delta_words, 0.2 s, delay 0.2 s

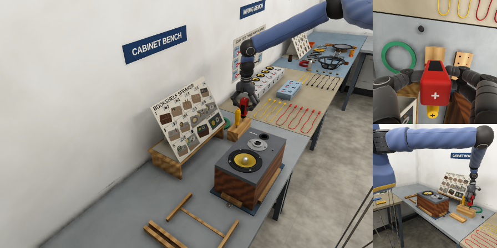R 302 726 1222, 1 100 -1, 81 -1 -58, 38, tips 0 -31 158, 15 29 160, -15 30 160. Base. Camera 890, -3 56 83, 100 6 0

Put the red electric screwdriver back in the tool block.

R down 1 open 12t500494502i500507502m500507502 B500500500
